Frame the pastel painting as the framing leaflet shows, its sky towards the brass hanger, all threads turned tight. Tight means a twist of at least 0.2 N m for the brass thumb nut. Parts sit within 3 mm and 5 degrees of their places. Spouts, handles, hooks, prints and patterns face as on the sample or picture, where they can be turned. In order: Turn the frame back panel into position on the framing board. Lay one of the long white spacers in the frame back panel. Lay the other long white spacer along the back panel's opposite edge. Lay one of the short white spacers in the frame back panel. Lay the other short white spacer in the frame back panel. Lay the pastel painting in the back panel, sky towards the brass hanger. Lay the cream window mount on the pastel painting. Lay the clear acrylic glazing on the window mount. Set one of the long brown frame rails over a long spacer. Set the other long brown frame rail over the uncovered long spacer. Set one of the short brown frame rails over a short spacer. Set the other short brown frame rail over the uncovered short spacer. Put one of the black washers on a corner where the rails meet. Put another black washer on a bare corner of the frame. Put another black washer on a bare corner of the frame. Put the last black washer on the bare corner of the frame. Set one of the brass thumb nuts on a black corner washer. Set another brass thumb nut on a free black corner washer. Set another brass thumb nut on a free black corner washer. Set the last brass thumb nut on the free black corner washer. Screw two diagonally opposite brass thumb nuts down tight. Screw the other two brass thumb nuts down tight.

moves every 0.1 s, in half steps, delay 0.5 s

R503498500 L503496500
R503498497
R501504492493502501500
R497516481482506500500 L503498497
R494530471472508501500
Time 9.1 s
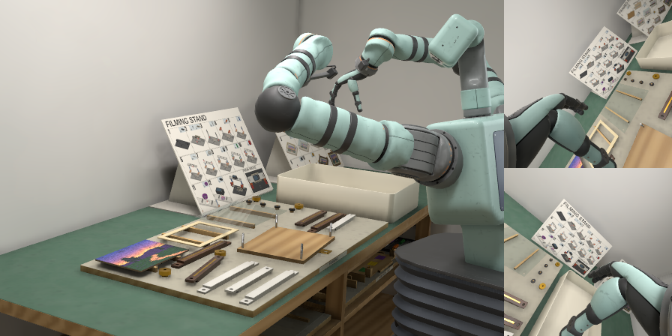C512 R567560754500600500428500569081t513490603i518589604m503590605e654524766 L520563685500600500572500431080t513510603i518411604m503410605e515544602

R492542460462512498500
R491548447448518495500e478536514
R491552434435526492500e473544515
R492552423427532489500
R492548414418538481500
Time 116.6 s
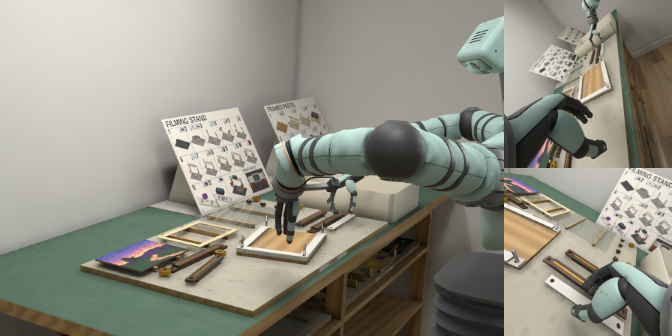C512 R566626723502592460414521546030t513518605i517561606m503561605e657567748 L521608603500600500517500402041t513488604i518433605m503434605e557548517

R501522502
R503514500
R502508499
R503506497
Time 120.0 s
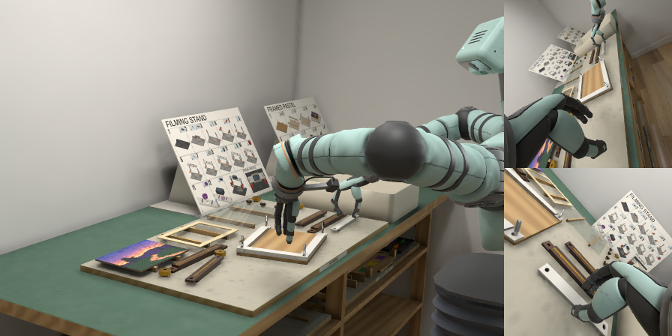C512 R569628723500600500412500547030t513518605i517561606m503561605e654567747 L521608603501600500517500402041t513488604i518433605m503434605e557548517

hold
hold
R503498500502500499500
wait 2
R501510502
R503524500500498500500
R503526500
R503522500
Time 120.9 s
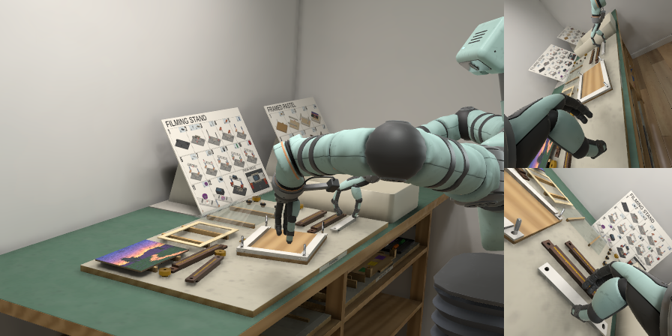C512 R569629723500600500412500548030t513518605i517561606m503561605e654567747 L521608603501600500517500402041t513488604i518433605m503434605e557548517

hold
R502502499
R502502499500500500500
hold
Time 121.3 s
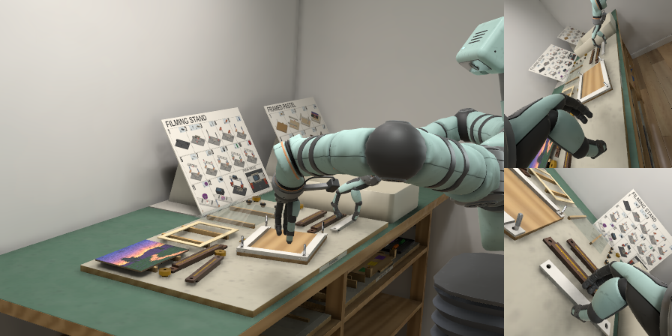C512 R569631723501600500412501547030t513518605i517561606m503561605e654569747 L521608603501600500517500402041t513488604i518433605m503434605e557548517

hold
hold
Rt500506500i500494500m500496501
Rt500511500m500491501
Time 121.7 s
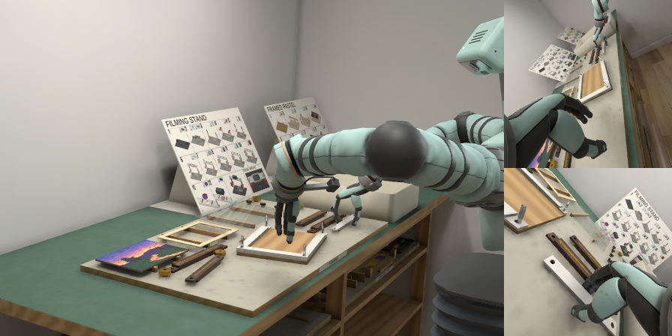C512 R569634724500600501412500547030t513518605i517561606m503560605e654570747 L522608603501600500517500402041t513488604i518433605m503434605e557548517

Rt500505500i500494500m500495500
Rt500505499i500492499m500494499
Ri500496499m500498499
Rt501508498i500494498m500496499
Rt501513496i500493497m501495498
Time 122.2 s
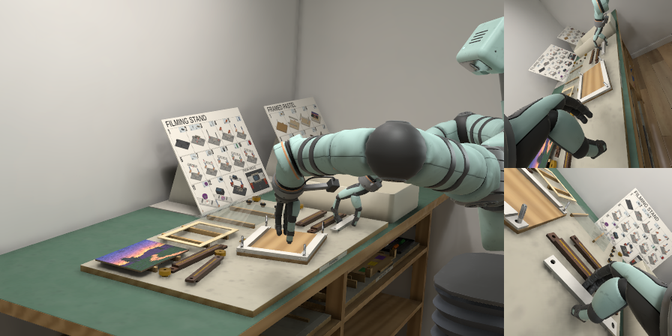C512 R569634723500600501412500547028t513518605i517560606m503559605e654571747 L521608603501600500517500402041t513488604i518433605m503434605e557548517

Rt501514496i500492498
R503498500t501514496
Rm500495498
hold
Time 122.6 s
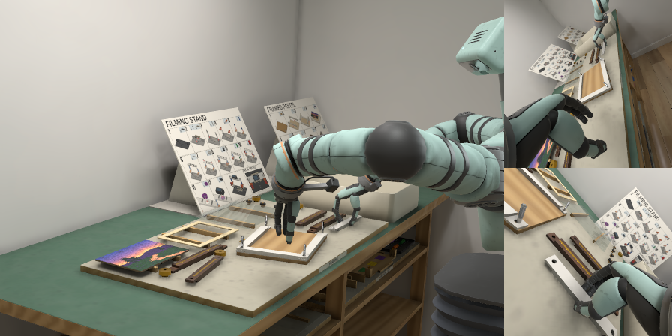C512 R569634724500600501412500547017t513524605i517555606m503553606e654571747 L521608603501600500517500402041t513488604i518433605m503434605e557548517

hold
R503482500 L510478494
R503460500500498500500 L522458489
R506432498500490500500 L531444484
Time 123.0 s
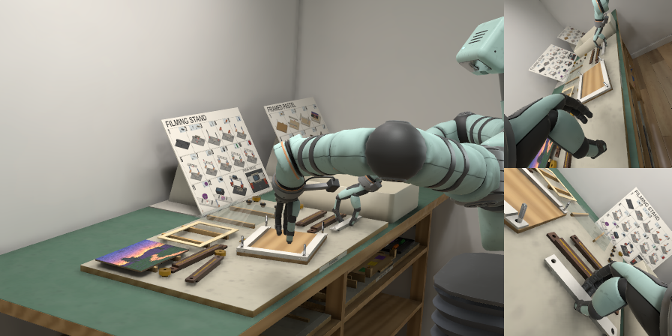C512 R569635724500600500412500547015t513526604i518554605m504553605e654571747 L521608603501600500517500402041t513488604i518433605m503434605e557548517

R511416498500480500500 L534438481
R517430496500468500500 L528448484
R522454495500458500500 L518466490500500500500
R525476495500454500500 L507484496
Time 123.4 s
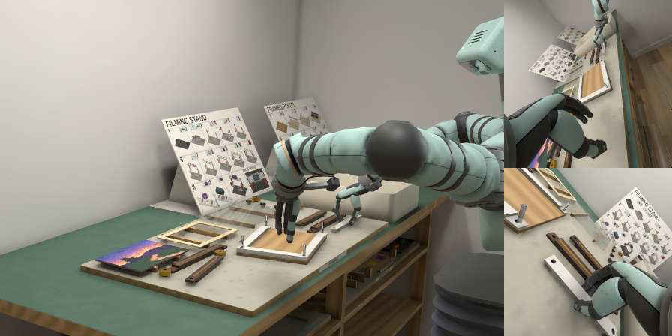C512 R569633724501600500412500547015t513526604i518554605m503553605e654570747 L522607602501600500517500402041t513488604i518433605m503434605e558547516

R523486496498452501500 L503494500
R525490495497452500500
R525490495500452500500
R525490495500452500500
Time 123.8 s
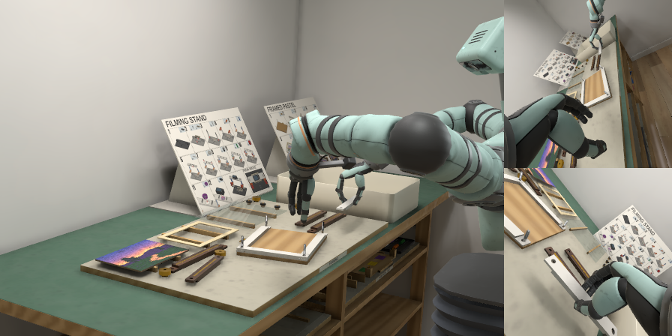C512 R571619723500600501406500533015t513526604i518554605m503553605e660561748 L528595599500600500517500402041t513488604i518433605m503434605e565544512

R526490493500452500500
R525490495500452500500
R525492495500452500500
R525492495500452500500
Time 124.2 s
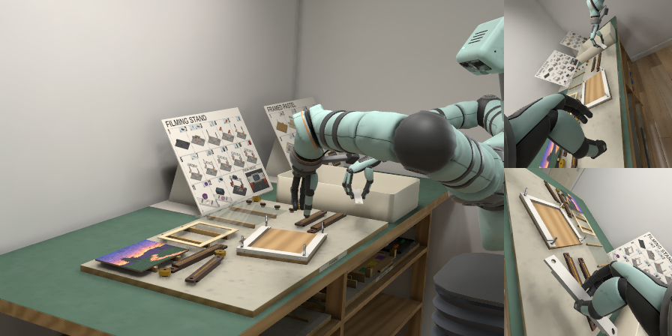C512 R576615722500600500400500498015t513526604i518554605m503553605e668558747 L529593599500600500518500402041t513488604i518433605m503434605e566543511

R526492493502452499500e496500501
R526492493500452497500
R525490495499452498500
R523490493500452500500
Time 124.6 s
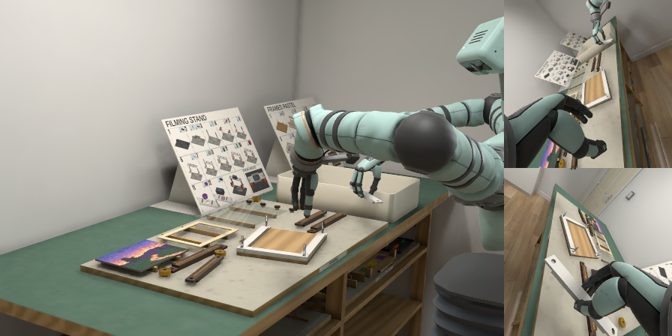C512 R581613721500600500407500462015t513526604i518554605m503553605e673557747 L529593598500600500518500402041t513488604i518433605m503434605e566543511

R523490493500456500500
R519492494500466500500
R513494497500476500500
R509496498499488498500
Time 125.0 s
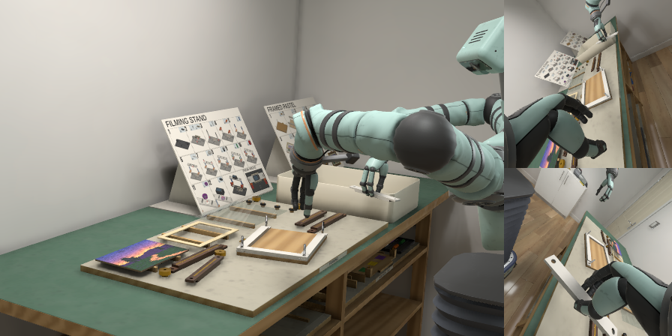C512 R587612720500600500427500432015t513526604i518554605m503553605e673557747 L529593599500600500518500402041t513488604i518433605m503434605e566543511

hold
hold
hold
hold
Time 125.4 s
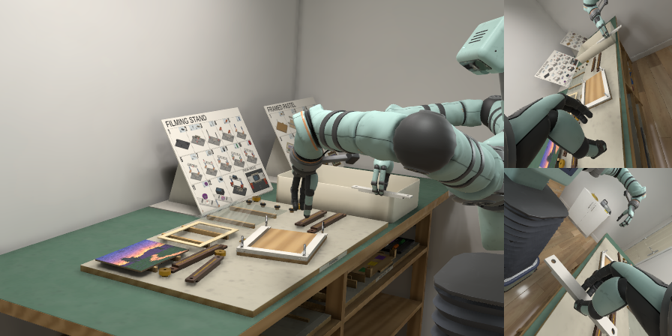C512 R591611719500600500453500412015t513526604i518554605m503553605e672559747 L529593599500600500517500402041t513488604i518433605m503434605e566543511

B503502503
B512508511
B524517522
R489500496502498499500 B535525532
B542531539
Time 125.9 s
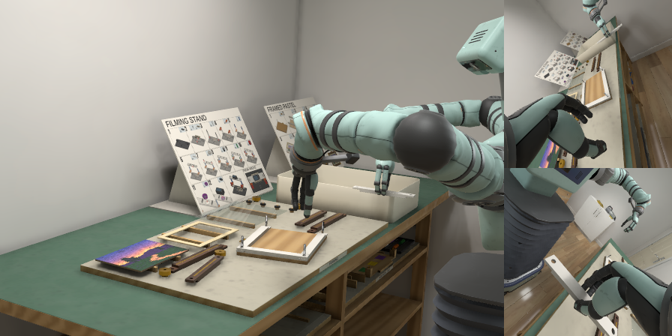C512 R592610718501600499457500410015t513526604i518554605m503553605e671559747 L529593599500600500518500402041t513488604i518433605m503434605e566543511

B545533542
B543531540
B537527535
B528520527
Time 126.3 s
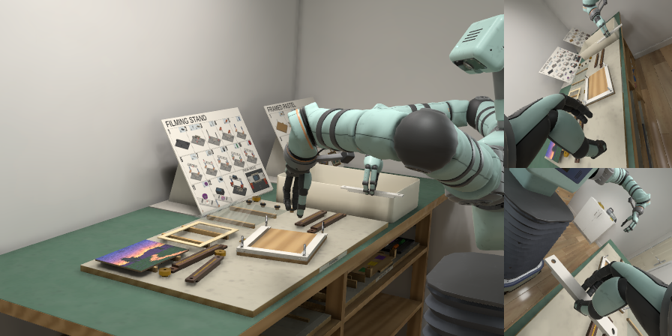C512 R580610715500600499462499408015t513526604i518554605m503553605e659559747 L523593592499600500522500402041t513488604i518433605m503434605e562543508

B516511515
hold
hold
hold
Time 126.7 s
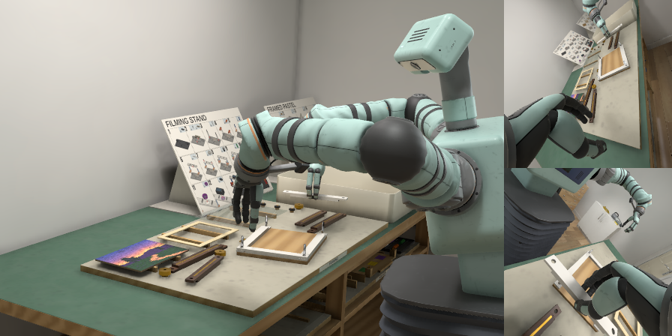C512 R541611701501600500474500403015t513526604i518554605m503553605e619559743 L499594572501600500534500406041t513488604i518433605m503434605e553543494

hold
hold
hold
hold
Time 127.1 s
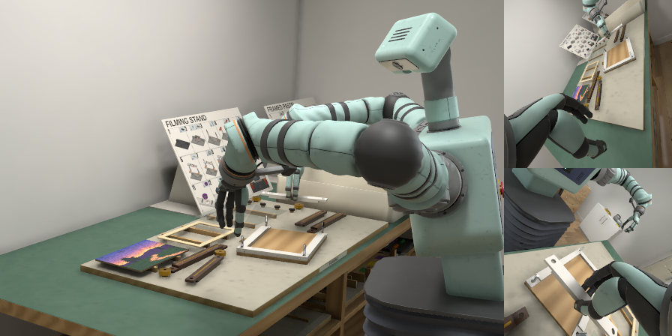C512 R531610695501600500478500402015t513526604i518554605m503553605e603559740 L495594565500600500538500407041t513488604i518433605m503434605e550543487

hold
hold
hold
R502516499
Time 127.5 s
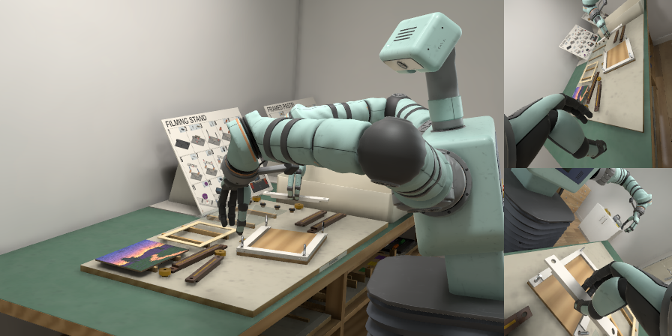C512 R532611696501600500478500402015t513526604i518554605m503553605e603559740 L495594566500600500538500407041t513488604i518433605m503434605e549543488

R503534500
R503538500
R503532500498502501500
R504522499
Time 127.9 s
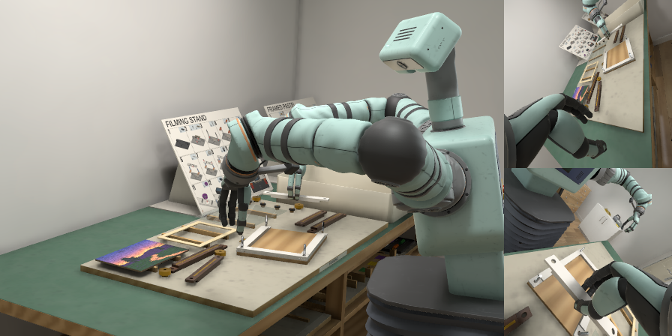C512 R532610696500600500478500402015t513526604i518554605m503553605e603559740 L495593566500600500538500407041t513488604i518433605m503434605e549543488

R503512500500500500500
R503504500
R502502499
hold
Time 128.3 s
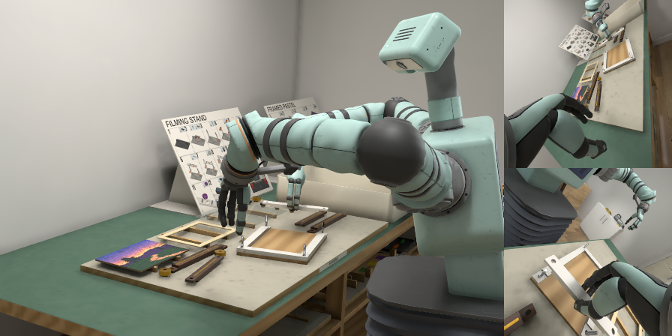C512 R532618696501600500478500403015t513526604i518554605m503553605e603562741 L495594566500600500538500407041t513488604i518433605m503434605e549543488

hold
R503496500
hold
hold
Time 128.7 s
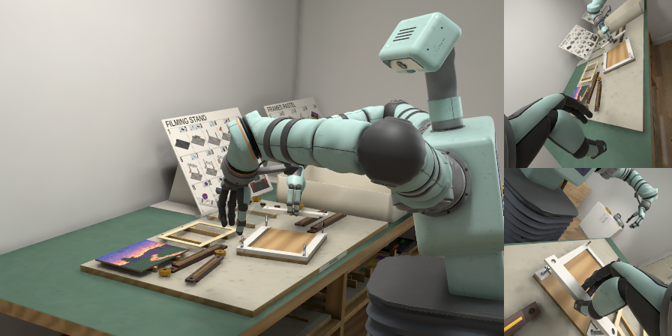C512 R532621696501600499477500403015t513526604i518554605m503553605e603563741 L495593566500600500538500407041t513488604i518433605m503434605e549543488

R502506499
R500514500498500501500
R500516500
R503512500
R503508500
R502506499
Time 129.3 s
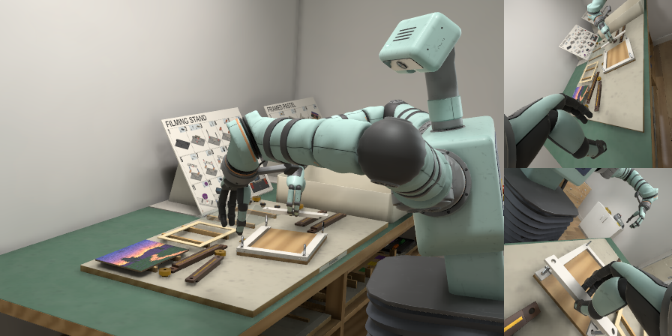C512 R532621696500600499477500403015t513526604i518554605m503553605e603563741 L495593566500600500538500407041t513488604i518433605m503434605e549543488

hold
R503500500
R503498500
hold
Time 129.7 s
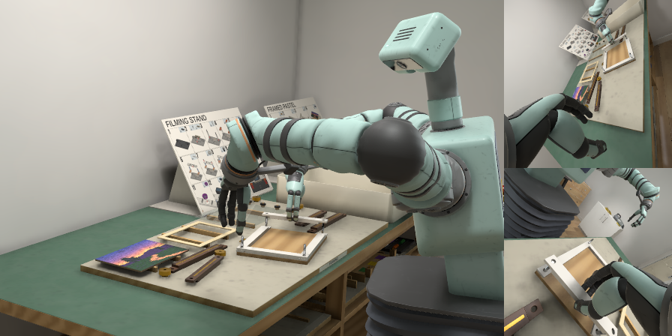C512 R532625696500600499477499403015t513526604i518554605m503553605e602565741 L495593566500600500538500407041t513488604i518433605m503434605e549543488

hold
hold
R503500500
R503504503
